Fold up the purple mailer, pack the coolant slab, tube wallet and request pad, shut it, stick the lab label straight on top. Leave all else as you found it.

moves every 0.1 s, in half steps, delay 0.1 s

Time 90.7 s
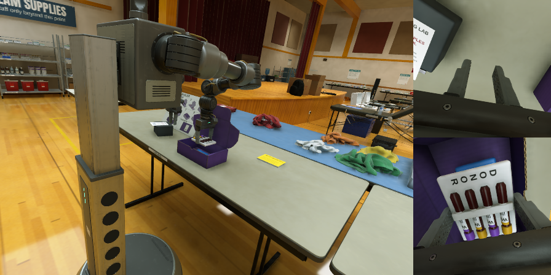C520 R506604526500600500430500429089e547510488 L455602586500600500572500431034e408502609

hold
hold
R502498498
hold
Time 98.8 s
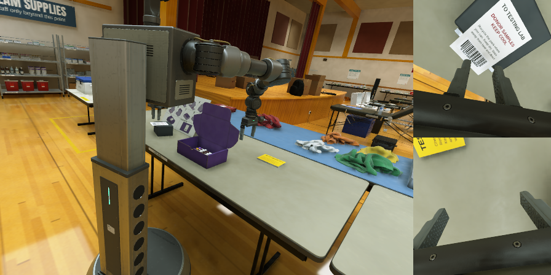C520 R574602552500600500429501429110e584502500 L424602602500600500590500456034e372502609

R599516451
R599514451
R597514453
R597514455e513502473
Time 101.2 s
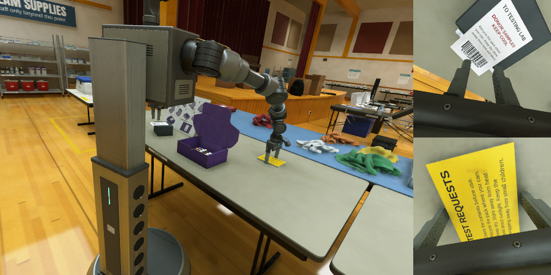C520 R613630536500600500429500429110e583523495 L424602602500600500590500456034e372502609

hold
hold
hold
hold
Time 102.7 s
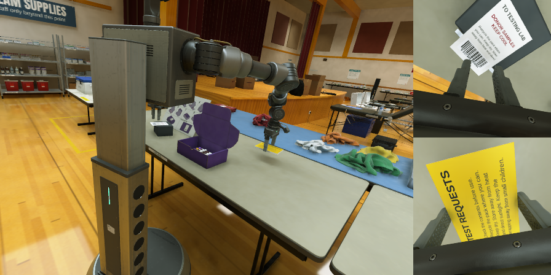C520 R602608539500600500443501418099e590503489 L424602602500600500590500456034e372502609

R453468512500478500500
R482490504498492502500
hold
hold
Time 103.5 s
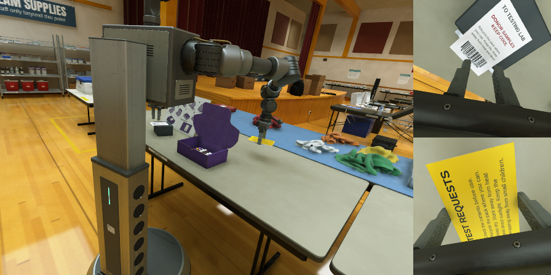C520 R594602541500600500455499411099e590499490 L424602602500600500590500456034e372502609

B486500465
R503498492502500500500 L503496494 B480501449
L503494492 B476501440
R501498492 L503496494 B475502437
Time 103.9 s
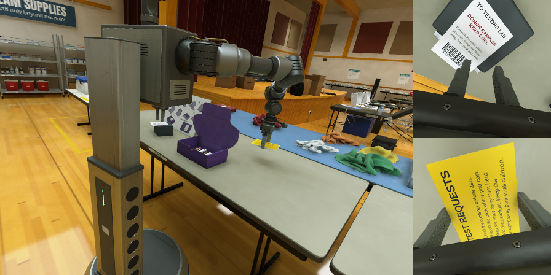C520 R598603517500600499445499417099e587499461 L437602597500600500584500446034e388502610

B475501439
B478501448
B484501462
R498498504 B492500478
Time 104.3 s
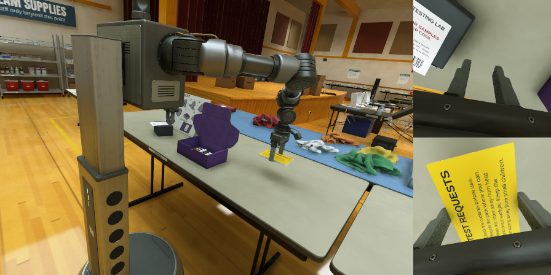C520 R598602479500600500431500427099e579499429 L453602587500600500574500432034e407502608

L500502504
R501500508 L499504506
hold
hold
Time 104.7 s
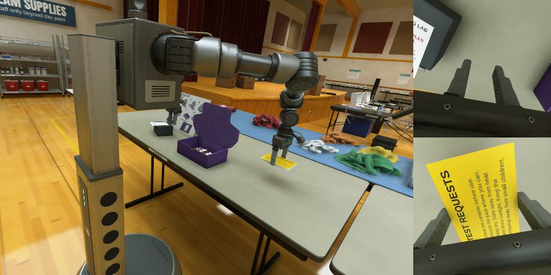C520 R597603476500600500430500429099e578499428 L455602586500600500572500431034e408502608

hold
hold
hold
hold
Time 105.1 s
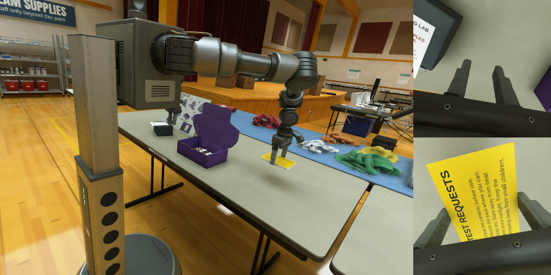C520 R597602475500600500430500429099e578499428 L455602585500600500572500431034e407502608

R500500502
hold
R490498499
R447500507
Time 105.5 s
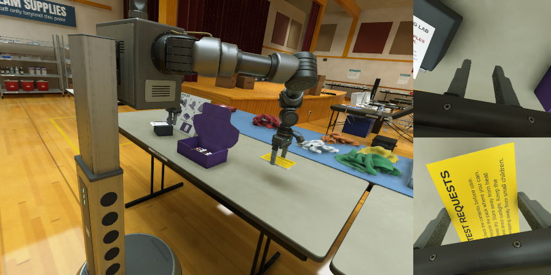C520 R597602476500600500430500429099e578499428 L455602586500600500572500431034e407502608

R402500519
R377500524
R373500524e498502526
R373502524
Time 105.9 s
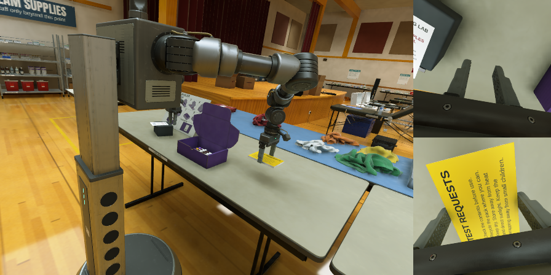C520 R576603479500600500430500429099e578500429 L455602586500600500572500431034e407502608

R377502524
R381502531
R388502539
R392502554e471516598
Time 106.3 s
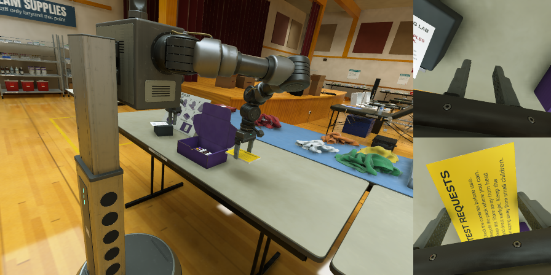C520 R550603486500600500430500429099e575503442 L455602586500600500572500431034e407502608

R399502569e459512611
R408500582e451508612
R413502590e441512611
R415502594e434514606
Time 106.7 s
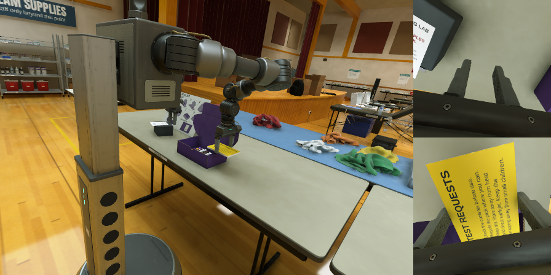C520 R529604501500600500430500429099e565506467 L455602586500600500572500431034e407502608

R415500592e428514598
R415500590e423510591
R420502585e424506579
R451500554
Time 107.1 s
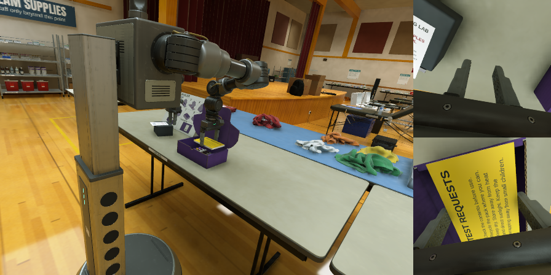C520 R511604521500600499430499429099e548508487 L455602586500600500572500431034e408502608

hold
hold
R504500496
R500506498
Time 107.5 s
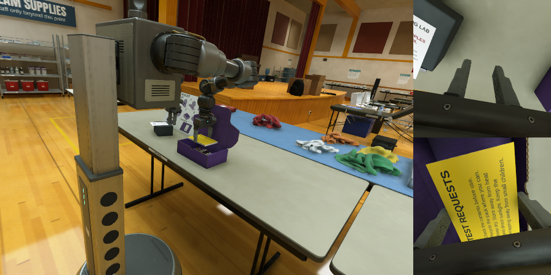C520 R507604526500600500430500429099e546508489 L455602586500600500572500431034e407502608

R498534500
R496560500
R498562500
R502548498
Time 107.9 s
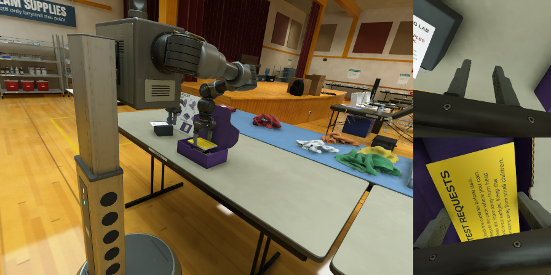C520 R506613526500600499430500429099e544516489 L455602586500600500572500431034e407502608

R502530498
R500520498500500500511
R498510500
R498506500
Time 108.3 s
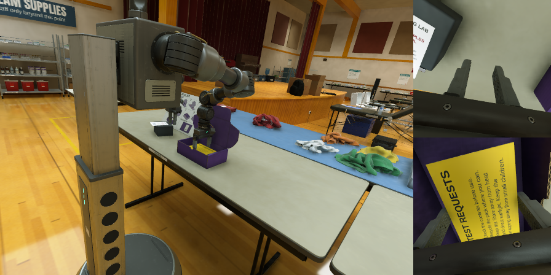C520 R506619526500600500430500429105e543520488 L455602586500600500572500431034e407502608

hold
hold
hold
hold
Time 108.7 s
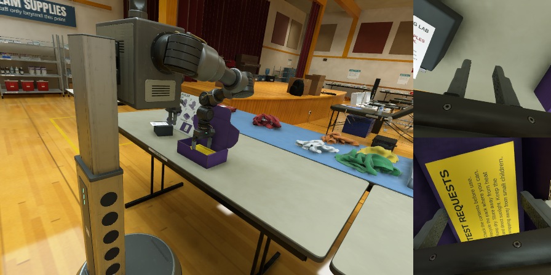C520 R506620526500600500430500429110e543520488 L455602586500600500572500431034e407502608

hold
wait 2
R502446496 L527470487476472500500
R507400491502500500460e533426491 L555438473450442499500
R529408467511500509460e574434445 L569422468440430498500
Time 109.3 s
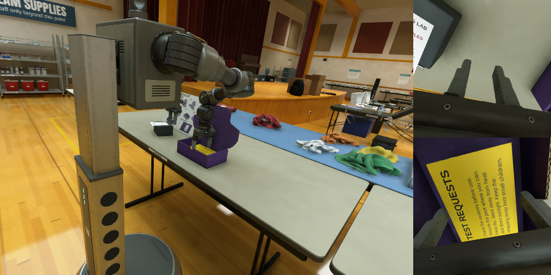C520 R507612525500600500430500429110e546513488 L459598584501599488581492442034e406500608

R552444439520500520460e612470382 L569422468438430498500
R570466420525500529463e623494333 L570424467438432498500
R577476409529500531500 L572422467438430500500
R575480407529500531500 L570424467440432500500
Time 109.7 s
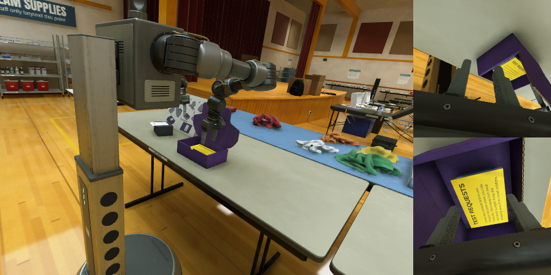C520 R516601515488598513430500429064e564509466 L471584578516587454597477491034e402501608

R575478409529500531500 L565424468438430498500
R574478423529500529500 L563424470438430496500
R576478443529500529500e504500334 L563428470442434496500
R582478484529500531500 L564444464454450498500
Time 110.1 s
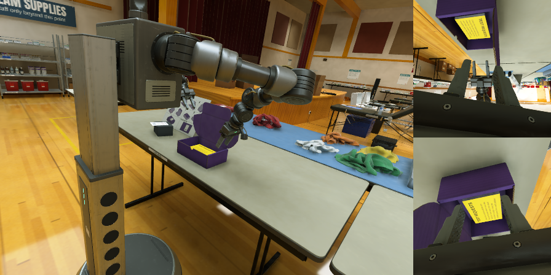C520 R534596494464586536430500429056e577511412 L488566570550558435583489554034e389512607

R586480524529500533500 L560466462470468499500
R593480559531500533500 L541484474484484498500
R593480579531500531500
R584478586531500531500
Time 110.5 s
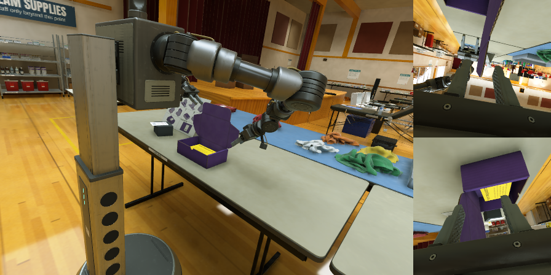C520 R554592501446565553430500429056e576516411 L498559564563546437571500571034e390517606

R566478583529500529500
R515486570518502518500
R465496551
R461498526
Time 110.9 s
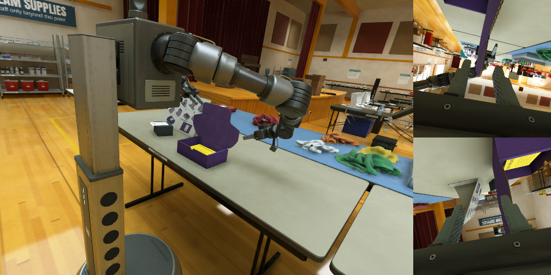C520 R563588517437546562430500429056e575523423 L498560564563545437571500571034e390517606

R483498510
hold
hold
hold
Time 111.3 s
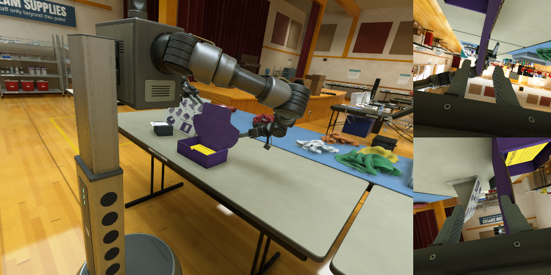C520 R559588519437546563429500429056e575523423 L498559564563545437571500571034e390517606

hold
L527518474e530510499
L555538449500500500466e563524496
Re502494500 L568546438e575536489
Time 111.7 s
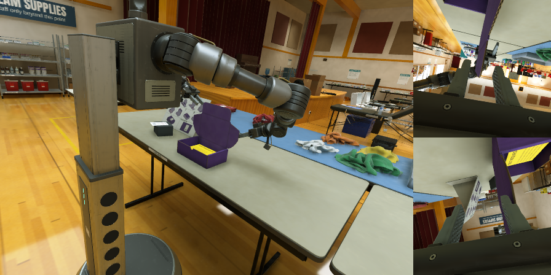C520 R559588519437546563429500429056e575523423 L499561562563545437571500571034e392518606

L563542446
L537526465
L509508489
hold
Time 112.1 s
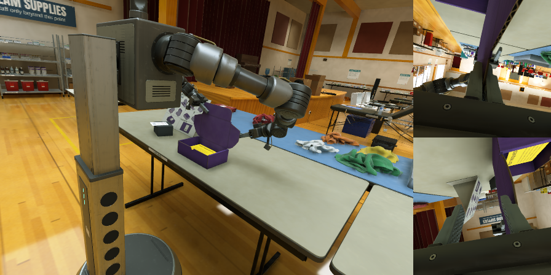C520 R560588519437546563429500429056e575522423 L512569551563545437571500571002e406525604

hold
R504500502
R502500500
R479500486 L500504502
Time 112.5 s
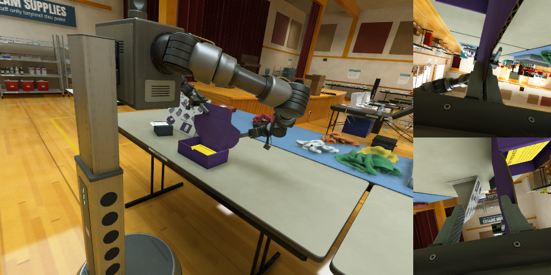C520 R559588519437546563429500429056e575522423 L512569551563545437571500571002e406525604

R457500472
R446500473
R443498484
R440498502
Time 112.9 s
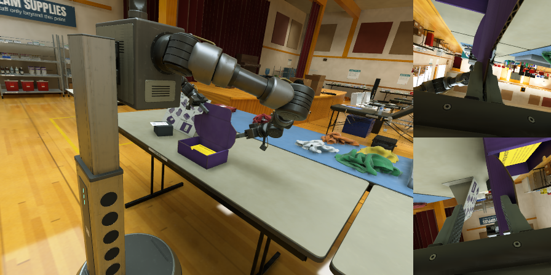C520 R551588515438546563429500429056e575524415 L512569551562545436572500570002e406525604

R438498518
R442500535502500502500
R447500545
R459500554e497510552
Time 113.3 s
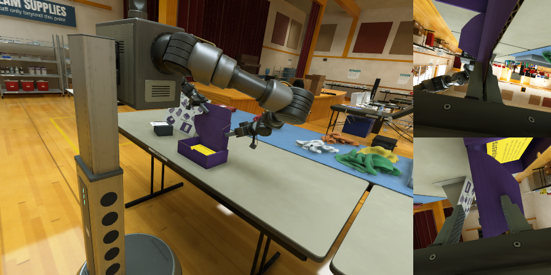C520 R540588518437546563429500429056e574526416 L512569551562545436572500570002e406525604

R466498561
R480500544
R488500521500500500460
R495500506500500500460
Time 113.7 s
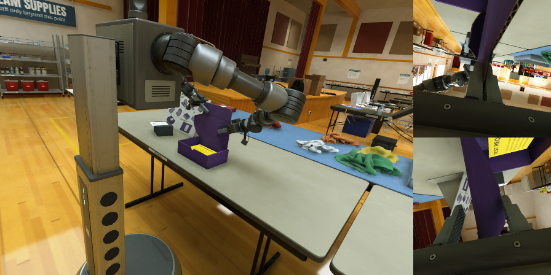C520 R532588529437545563430500429056e573528427 L512569551563545437571500571002e406525604

R498500502500502500460
R500502502500502500460
R502502500500500500462
R502500500
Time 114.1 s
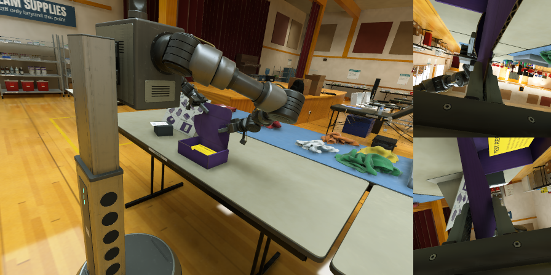C520 R531588530437545563429500429023e573529427 L512569551563545437571500571002e406525604

hold
hold
hold
L498504502500500502528
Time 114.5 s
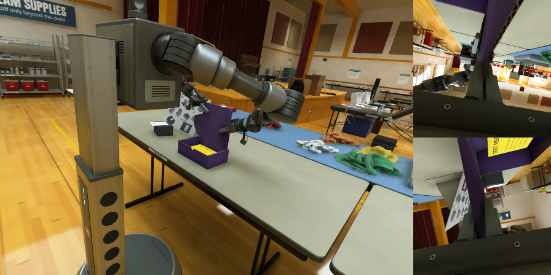C520 R531588530436545562430500428010e573528427 L512569551563545437571500570002e406525604

hold
hold
L500500500
hold
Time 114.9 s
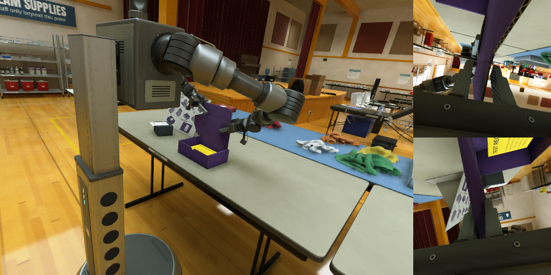C520 R532588530436545563430500429010e573529427 L512569551563545437571501570030e406525604

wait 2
L498498502
L482486518500500500526
L456468544
L439462566
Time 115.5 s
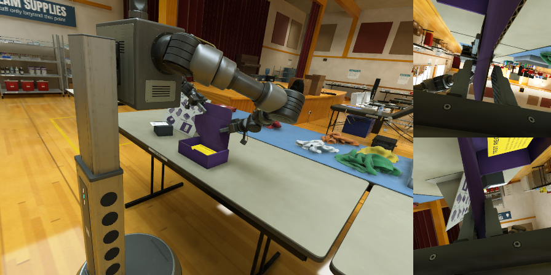C520 R532588530436545563430500429010e573529427 L508566555563546437571501571033e401522605

L438470580
L458500586500500500500
L483536593
L501570576
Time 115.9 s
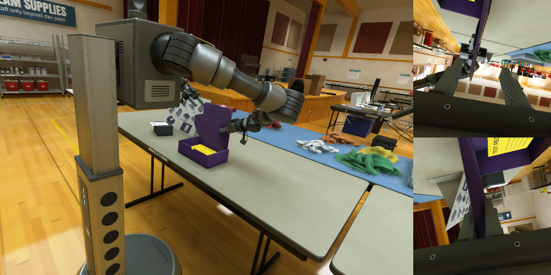C520 R531588530437545563430500429010e573529427 L498564572563545437571500571056e392518606

L508596543e533530493
R500500500 L505600511e527540489
L495584485e511542487
L487556467e491530489
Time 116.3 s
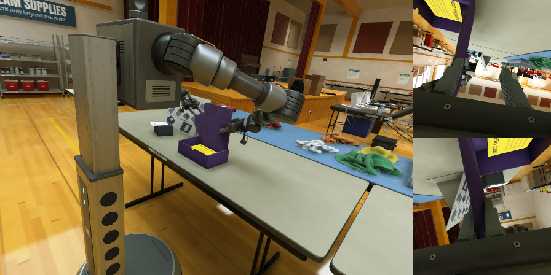C520 R532588530436545563430500429010e573529427 L499583579563545437571501570056e397524605

L480524454e476518494
L481506446e474506498
L489500445e482508496
L503500444e494512495
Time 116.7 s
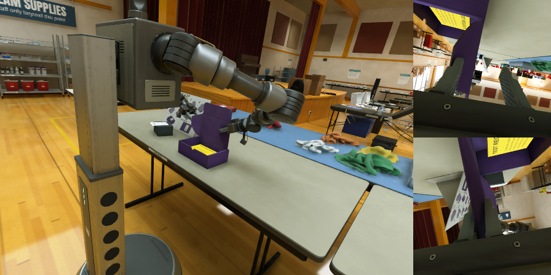C520 R532588530436545563430500429010e573529427 L496588570563545437571500571056e394528603

L516500443
L531498447
L543498452
L550498459
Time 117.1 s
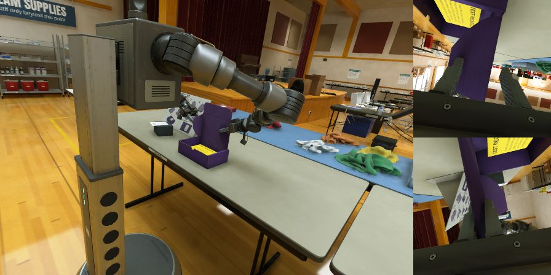C520 R532588530436545563430500429010e573529427 L501588557563546437571500571056e398532602

L551500467
L544500476500500500460
L525500486500498500460
L511500493500498500460
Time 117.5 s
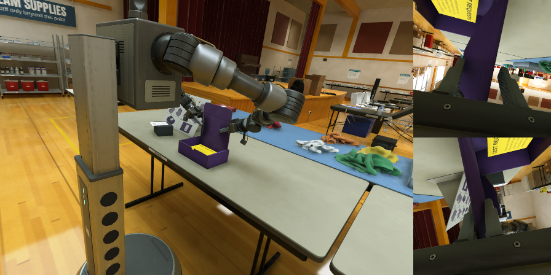C520 R532588530437545563430500429010e573529427 L510588552562546437571501570044e405535601

L502500496500500498463
hold
L500500498500500500500
hold
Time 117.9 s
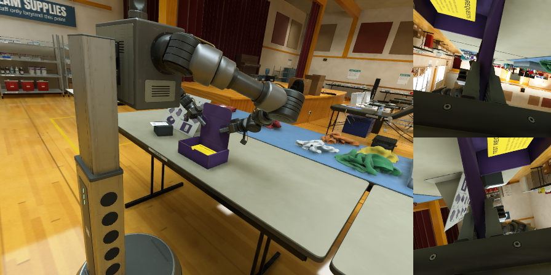C520 R531588530436545562431500428010e573528427 L510588551562545436572500570008e407535600

hold
R500500502500504500520
L500500500
R502500500
hold
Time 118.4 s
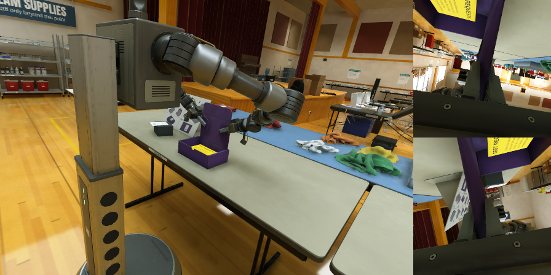C520 R531588530436545562430500428025e573528427 L510588551563545437571500570008e406535600

hold
hold
R503500494
R514494481
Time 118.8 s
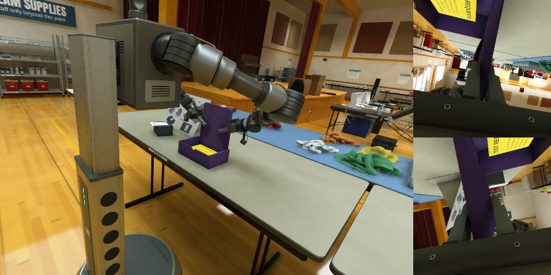C520 R532588530437545563429500429030e573529426 L510588551563545437571500570008e406535600

R529488469
R545482454
R555474447500500500524
R562462462494500495500
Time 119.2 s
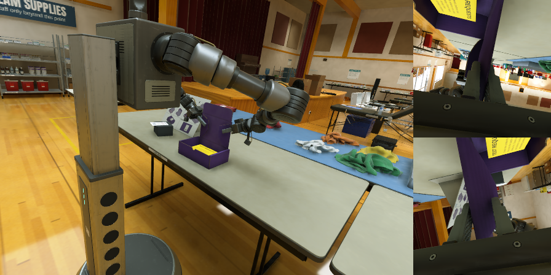C520 R537586523437545563429500429030e574526420 L510588551563545437571500571008e406535600

R564450486489500489500
R558436520483500484500
R546426547480498480500
R508430565482498480500e506422579
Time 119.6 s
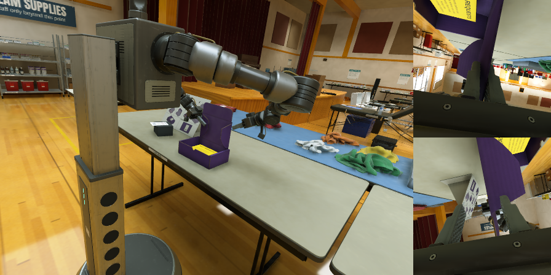C520 R552573521442556559429500430054e577510422 L510588551563545437571500571008e406535600

R465440575483500484500
R436450580485500487500
R420458583489500489500
R411476586493500491500
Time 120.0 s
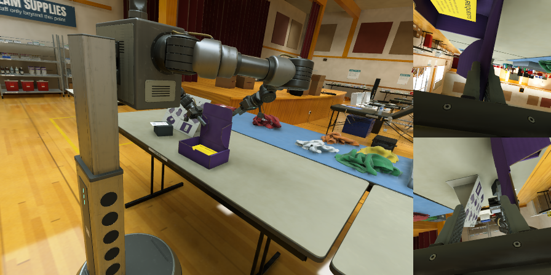C520 R544561537449569551429500429054e575500442 L510588551563545437571500571008e406535600

R409492586
R410498580498500498500e467498593
R415500566e466496579
R433498528496500496500
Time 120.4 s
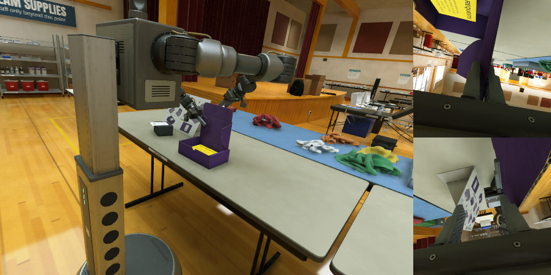C520 R525559555451572549430500429054e568499461 L510588551563545437571500571008e406535600

R453500487495500493500
R463506466493500491500
R466516461489500489500
R465532463483500484500
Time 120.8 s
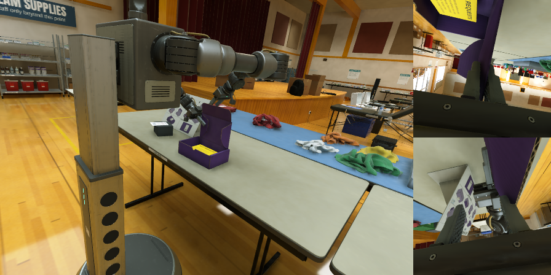C520 R515560553455577546429501429053e567497464 L510588551562546437572499570008e406535600

R467546467480500482500
R476552476478500482500
R483552484480498482500
R491548491481498484500
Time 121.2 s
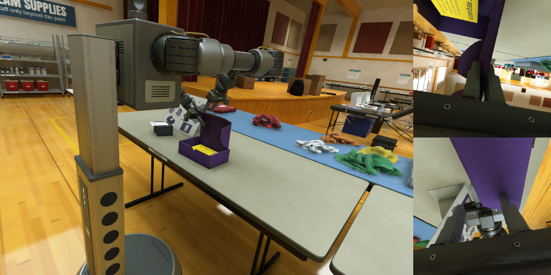C520 R509568548467588535429501430053e561495473 L510588550562546437572499570008e406535600

R496540496485500489500
R500526498491500493500
hold
hold
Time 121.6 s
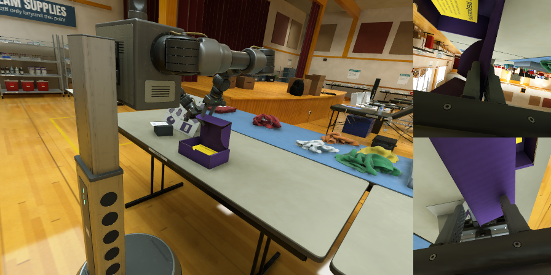C520 R508574547473593527429500429054e557495478 L510588551562546436572500570008e406535600

hold
L506500497500498500522
L509500493
L507500493
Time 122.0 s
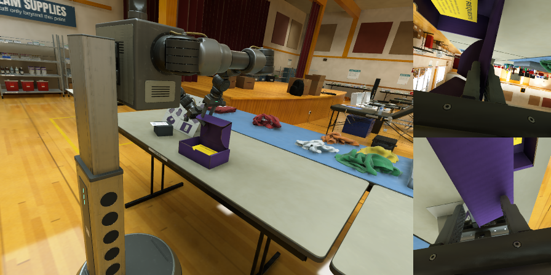C520 R508574547474593526429500429054e557495478 L510588550563545437571499570015e407535600

L498498500
L483494512e481486506
L467488527
L454482544
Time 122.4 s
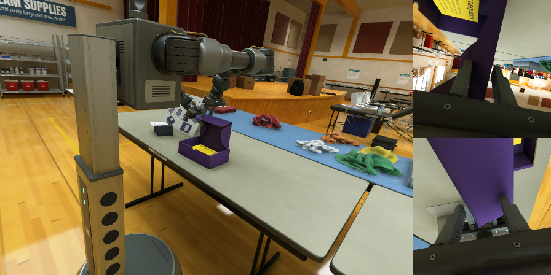C520 R508574547473593527429500429054e557494478 L508587552563546437571500570030e405535601

L447482553500498500510
L460498562
L484522565
L516554566500498500500
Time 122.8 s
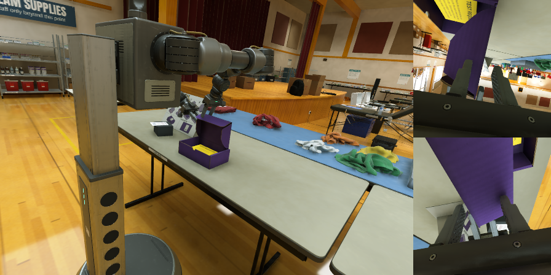C520 R508574547474593526429500429054e557494478 L499587565563546438570500571040e395530603

L541582556500500500500
L548602525500516502500
L548606484500532502500
L555586447500528500500
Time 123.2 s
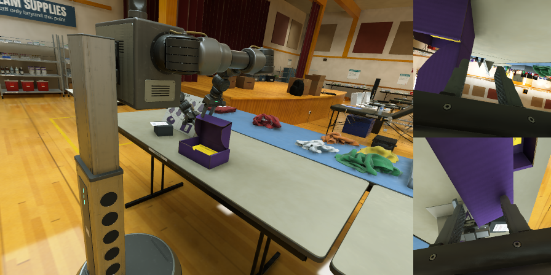C520 R508574547473593526429500429054e557494478 L508607571556545430578500563040e417537597

L557560427502516500500
L534532437
L512510463
L499502486
